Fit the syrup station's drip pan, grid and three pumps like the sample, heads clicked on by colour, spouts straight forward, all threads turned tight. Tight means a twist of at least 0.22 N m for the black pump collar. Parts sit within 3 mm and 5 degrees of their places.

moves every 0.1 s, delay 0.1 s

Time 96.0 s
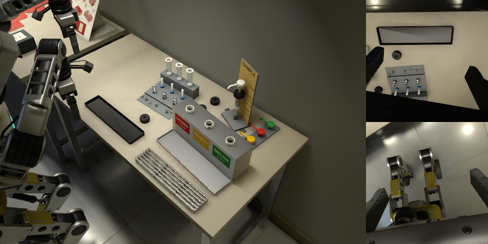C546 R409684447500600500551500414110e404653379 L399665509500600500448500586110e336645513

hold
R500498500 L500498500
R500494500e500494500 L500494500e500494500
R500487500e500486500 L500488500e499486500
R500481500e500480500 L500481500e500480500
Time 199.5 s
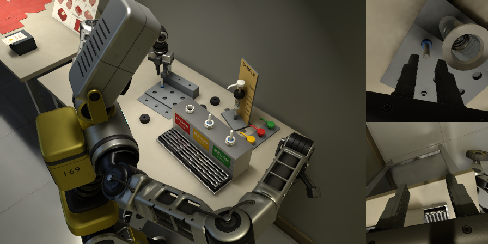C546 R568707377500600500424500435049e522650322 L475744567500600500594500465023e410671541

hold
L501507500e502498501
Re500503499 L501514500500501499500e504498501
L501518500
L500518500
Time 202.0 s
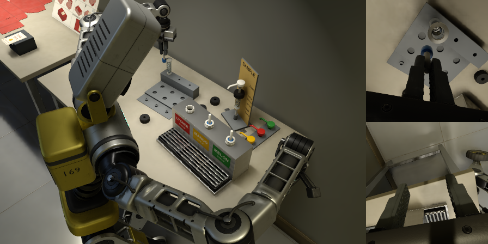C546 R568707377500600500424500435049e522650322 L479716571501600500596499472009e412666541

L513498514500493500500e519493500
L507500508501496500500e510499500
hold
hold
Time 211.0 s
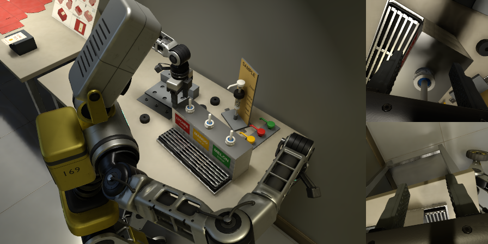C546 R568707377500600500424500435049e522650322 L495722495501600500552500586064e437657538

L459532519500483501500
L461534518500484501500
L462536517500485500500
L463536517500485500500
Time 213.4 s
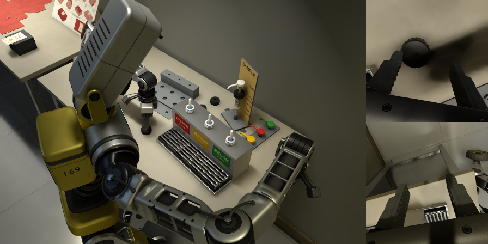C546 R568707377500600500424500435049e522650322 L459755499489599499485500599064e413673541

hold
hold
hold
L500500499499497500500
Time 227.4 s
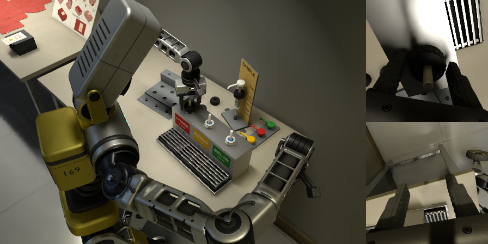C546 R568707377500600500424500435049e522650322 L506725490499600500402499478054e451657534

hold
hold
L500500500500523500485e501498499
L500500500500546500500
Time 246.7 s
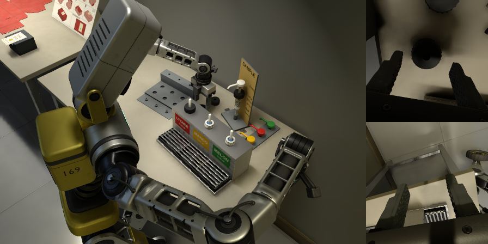C546 R568707377500600500424500435049e522650322 L521755528501600500563499423063e453677534

L499518499500500501500
L500517499
L500513499
L500508500
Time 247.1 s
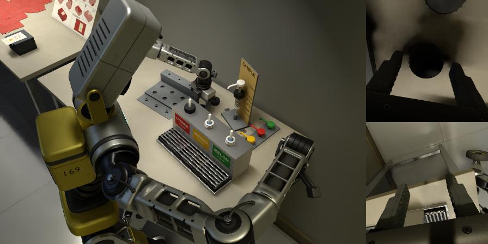C546 R568707377500600500424500435049e522650322 L521762527500600500563500423063e455680533

L500504501
L500502500
hold
L500500499500500500478
L500500500
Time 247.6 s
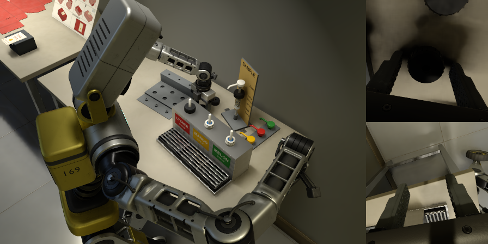C546 R568707377500600500424500435049e522650322 L521764527500600500563500423063e455681532

hold
L500500500500500500497
L500498500
L500489499500499500500
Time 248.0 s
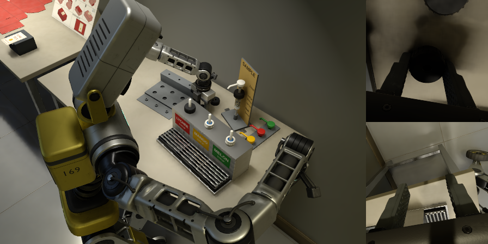C546 R568707377500600500424500435049e522650322 L521764527500600500563500423044e455681532

L500478496e498486503
L501465488500496500500
L501456480500493500500
L501452474500491500500
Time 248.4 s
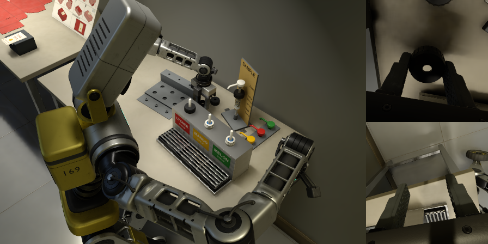C546 R568707377500600500424500435049e522650322 L522753524500600500567500425044e454676533

L501453471500490500500
L502455468500489501500e504477497
L502456466500489501500
L502459463500488500500
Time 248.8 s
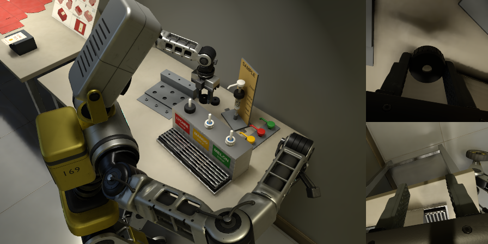C546 R568708377500600500424500435049e522650322 L522733511500600500577500436044e454667533

L502463459500486500500
L502468455500484500500
L503472453500484500500e520482484
L503475452499484500500e521483482
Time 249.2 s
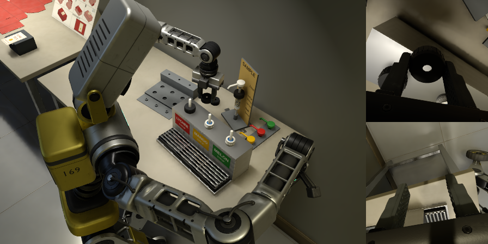C546 R568707377500600500424500435049e522650322 L523718493500600501589500454044e459660530

L503478452499484500500e521483480
L502484456499485500500
L502490464500487500500
L501495475500491500500
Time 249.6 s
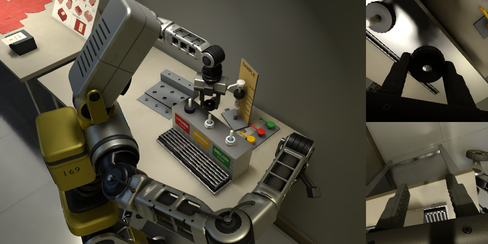C546 R568707377500600500424500435049e522650322 L524710474500600500597500475044e468653521

L501498485500495500500
L500500493499497500500
hold
hold
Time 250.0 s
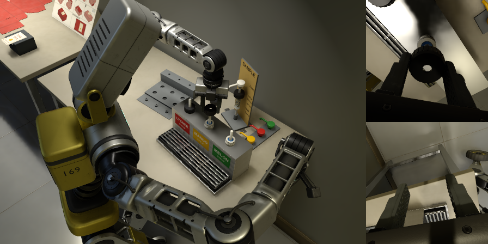C546 R568707377500600500424500435049e522650322 L524709468500600500598500482044e472652518

hold
L501510500501501500500
L501519499
L501523499
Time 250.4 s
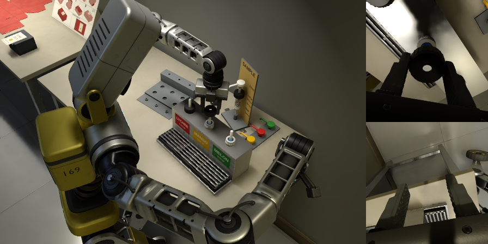C546 R568707377500600500424500435049e522650322 L524711468500600500598500481044e472652518

L501521500
L500519500
L500517500
L500515500e501504500
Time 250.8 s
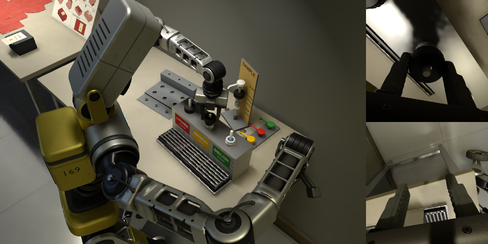C546 R568707377500600500424500435049e522650322 L525720468500600501598500481044e473657518

L500512500
L500506500
hold
hold
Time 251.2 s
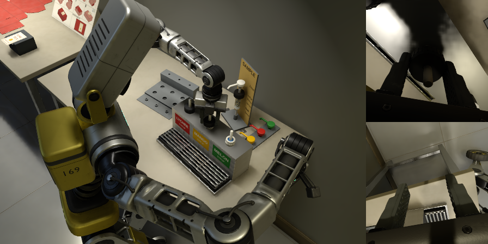C546 R568707377500600500424500435049e522650322 L524724468500600501598500481044e474659518

L502501500500521500500
L502501500500542500500
L502501500500551500500e500504501
L503501500499551500500
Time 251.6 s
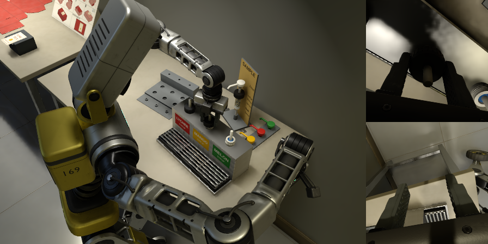C546 R568707377500600500424500435049e522650322 L524724468500600501584501446044e474660518

L503501500499552500500e500501500
L503501500500552499500
L503500500500552499500
L503500500500552499500
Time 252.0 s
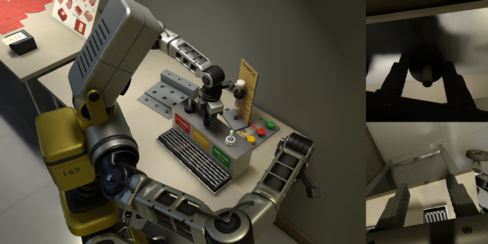C546 R568707377500600500424500435049e522650322 L524724468500600501525501403044e474660518

L503500499499552499500e500504501
L503500499499545499510
L503500499500510499500
L502500500500471500500e501496498
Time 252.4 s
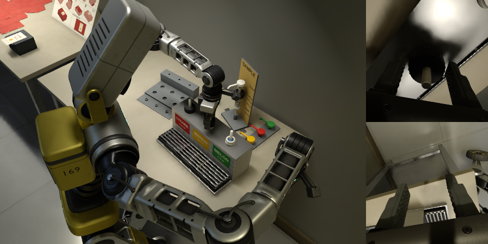C546 R568707377500600500424500435049e522650322 L525724468500600500462500408054e474662519

L500499500500451500500
L500499500500448500500
L500500500500448500500
L500500500500447500500e500495499
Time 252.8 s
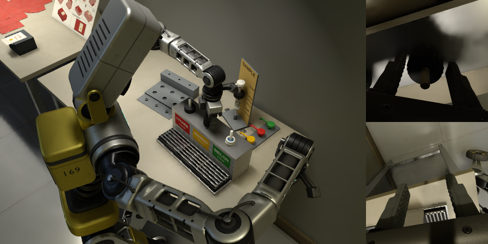C546 R568707377500600500424500435049e522650322 L525724468500600500528500404054e474661518

L500500500500447500500
L500500500500447500500
L500501500500447500500e500496499
L500500500500447500500
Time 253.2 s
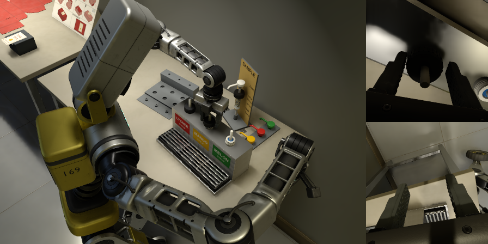C546 R568707377500600500424500435049e522650322 L525724468500600500587500451054e474660518

L500499500500447500500
L500500500500447500500e500495499
L500500500500447500500
L500500500500447500500
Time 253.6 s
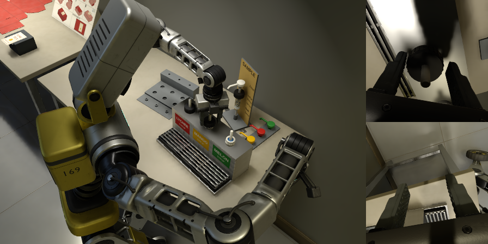C546 R568707377500600500424500435049e522650322 L525724468500600500596500526054e474658517

L500500500500448500500e500496499
L500500500500448500500
L500500500500447500500e500493498
L500500500500447500500
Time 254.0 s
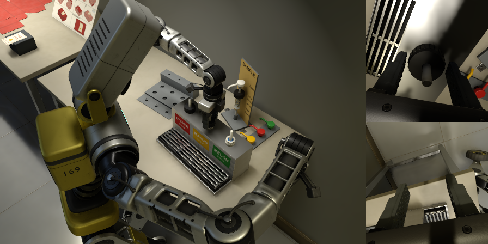C546 R568707377500600500424500435049e522650322 L525724468500600500551500586054e474656517

L500500500500447500500
L500500500500447500500e499492498
L500500500500447500500
L500499500500447500500
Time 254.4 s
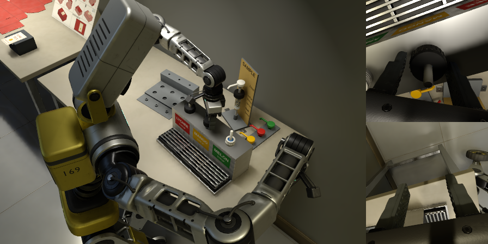C546 R568708377500600500424500435049e522650322 L525724468500600500476500597054e474654516

L500500500500447500500
L500500500500455500486e499492498
L500500500500490500500
L500500500500529500500
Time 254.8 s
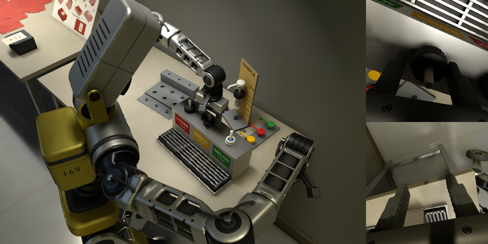C546 R568707377500600500424500435049e522650322 L524724468499600500421499562044e474651515

L502500498499549500500
L501500498499554500500e500506502
L501500499499555499493
L501500499499555499504
